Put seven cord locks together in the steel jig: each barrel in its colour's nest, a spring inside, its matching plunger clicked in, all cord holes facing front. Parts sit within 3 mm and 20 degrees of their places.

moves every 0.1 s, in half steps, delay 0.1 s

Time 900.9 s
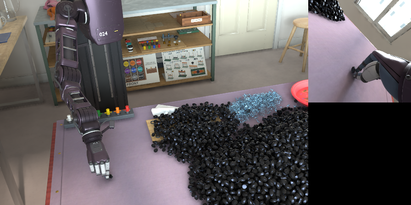C530 R448681455507598484538482409000t512530605i514545606m505537562r492534555l483533550e404633541

R539500521500494500500i500504500
R537498520500494500500i499504500
R538498518500494500500i499504500
R537498520i499504500
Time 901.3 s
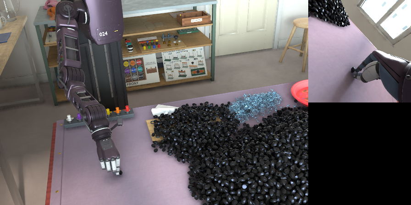C530 R456681459507598484541483411000t512530605i514545606m505537562r492534555l483533550e408634543

R537498520500498500500i500504500
R539498521500498500500i500504500
R537498520500496500500i500504500
R537498520i499504500
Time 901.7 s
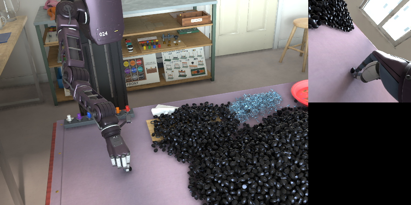C530 R464681462507599484543483411000t512530605i514545606m505537562r492534555l483533550e411635544

R537498520i499504500
R537498520498498499500i499504500
R537498520i500504500
R535500519500498500500i500504500
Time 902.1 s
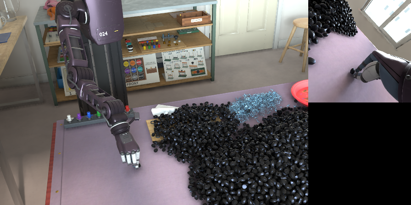C530 R471681466508598484544482412000t512530605i514545606m505537562r492534555l483533550e415635546

R535498519i500504500
R533498519i499504500
R533498519i499504500
R532498518i499504500
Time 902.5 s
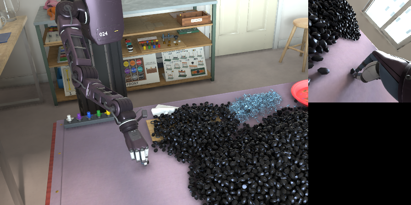C530 R478681469508598484545483412000t512530605i514545606m505537562r492534555l483533550e420635547

R533498519t501500500i500504500
R526498515i500504500
Ri500504500
Ri499504500
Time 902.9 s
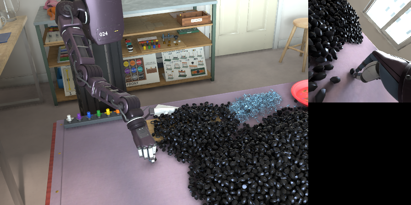C530 R483681472508598484545482412000t513530605i514545606m505537562r492534555l483533550e423634548

Ri499504500
Ri499504500
Ri500504500
Ri500504500
R505498504i500504500
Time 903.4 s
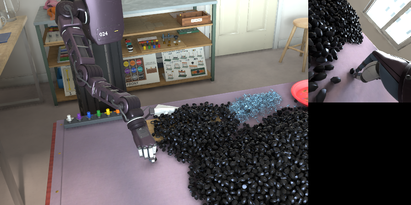C530 R483681472508598484545482412000t513530605i514545606m505537562r492534555l483533550e423634548

R512498507i499504500
R517498512i499504500
R519498512i499504500
R519498512i500504500
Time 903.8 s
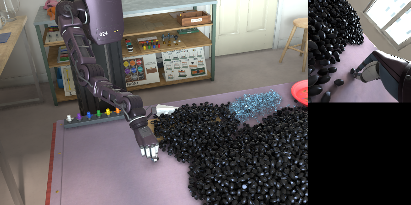C530 R485681473508598485545483412000t513530605i514545606m505537562r492534555l483533550e425634549

R519498510i500504500
R514498508i500504500
R508498506i499504500
Ri499504500
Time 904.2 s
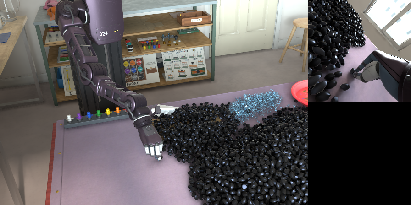C530 R488681474508598485545483412000t513530605i514545606m505537562r492534555l483533550e427633549

R501498503i499504500
Ri500504500
Ri500504500
Ri500504500
Ri499504500
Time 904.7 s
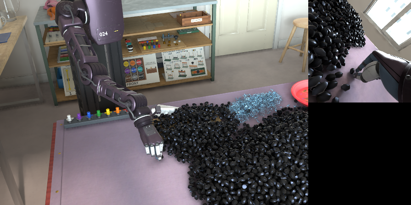C530 R488681474508598484545483412000t513530605i514545606m505537562r492534555l483533550e427633549

Ri499504500
Ri499504500
Ri500504500
Ri500504500
Ri500504500
Ri500504500
Ri499504500
Ri499504500
Ri499504500
Ri500504500
Ri500504500
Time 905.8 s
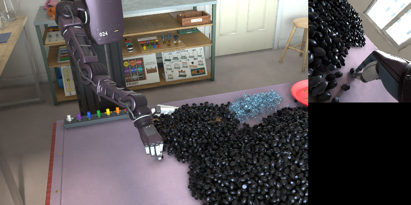C530 R488681474508598484545483412000t513530605i514545606m505537562r492534555l483533550e427633549

Ri500504500
Ri499504500
Ri499504500
Ri499504500
Ri500504500
Ri500504500
Ri500504500
Ri499504500
Ri499504500
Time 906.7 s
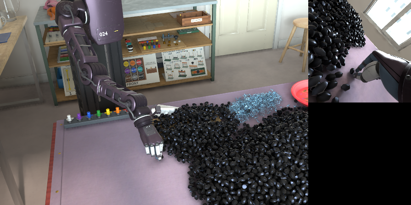C530 R488681474508598484545483412000t513530605i514545606m505537562r492534555l483533550e427633549

R499494502i499504500
R499484502i500504500e495484496
R501470503i500504500e497468497
R501454503i500504500e498458499
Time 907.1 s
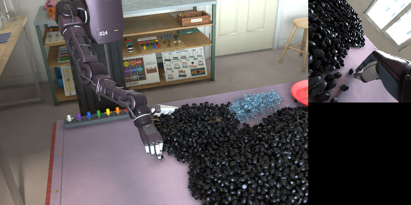C530 R488678474508598484545482412000t513530605i514545606m505537562r492534555l483533550e427630549

R500446504i500504500e498458499
R499444502i499504500e498456499
R499450502i499504500e498454499
R499454502i499504500e500454500
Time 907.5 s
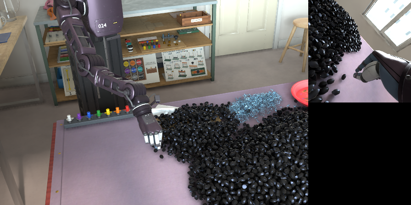C530 R488667474508598484545482412000t513530605i514545606m505537562r492534555l483533550e426622549

R501454503i500504500e500454500
R501454503i500504500e500456500
R501454503i500504500e500456500
R499454502i499504500e500456500
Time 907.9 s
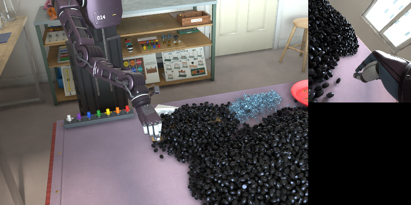C530 R488658474508598484545482412000t513530605i514545606m505537562r492534555l483533550e426612549

R501456503i499504500e500456500
R501462503i499504500e502456501
R501474503i500504500e504462502
Ri500504500
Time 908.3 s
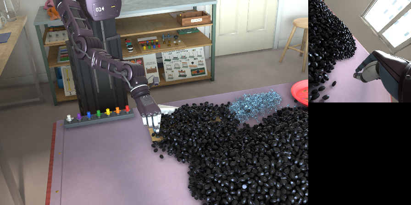C530 R488651474508598484545482412000t513530605i514545606m505537562r492534555l483533550e427604549

Ri500504500
Ri499504500
Ri499504500
Ri499504500
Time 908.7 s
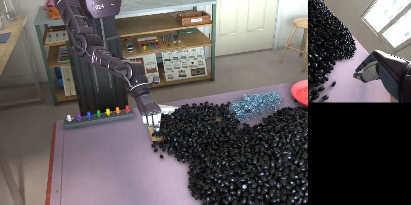C530 R488651474508598484545483412000t513530605i514545606m505537562r492534555l483533550e427603549

Ri500504500
R490494509t500493500i499511500
R470484524t500481500i499522500
R450476540t500470500i499532499
R444474546t500466498i500535497e421548517
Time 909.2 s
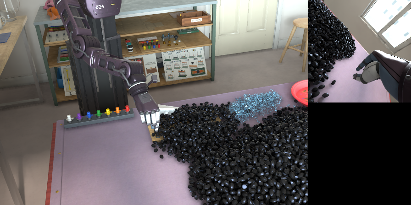C530 R485649477508598484545482412016t513519605i513559606m505537562r492534555l483533550e419610551

R446474546e425536514
R446476546
R446474546
R446474545i500501500e433516510
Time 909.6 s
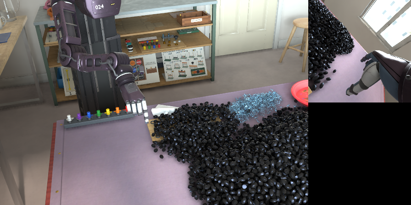C530 R473644486508598484545482412060t513491603i513588604m505537562r492534555l483533550e404617555

R456478538t500499500
R475490522
hold
hold
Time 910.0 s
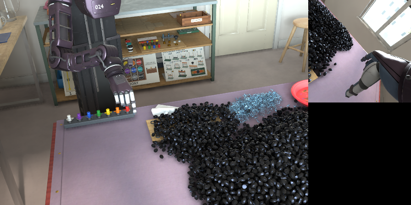C530 R466640492508598484545482412061t513489603i513589604m505537562r492534555l483533550e397618556

R502498501
hold
hold
hold
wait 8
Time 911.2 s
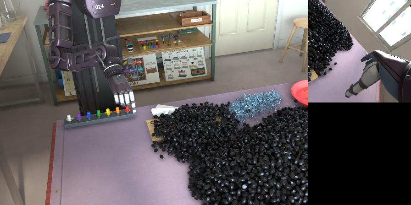C530 R466640492508598484545482412061t513489603i513589604m505537562r492534555l483533550e397618556

hold
hold
hold
hold
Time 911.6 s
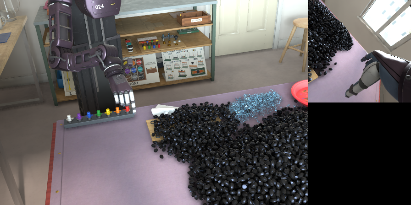C530 R466640492508598484545482412061t513489603i513589604m505537562r492534555l483533550e397618556

hold
hold
hold
hold
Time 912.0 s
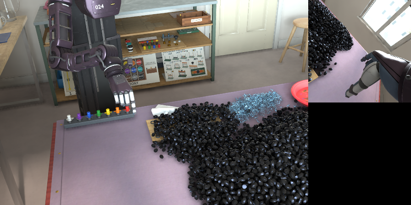C530 R466640492508598484545482412061t513489603i513589604m505537562r492534555l483533550e397618556

done
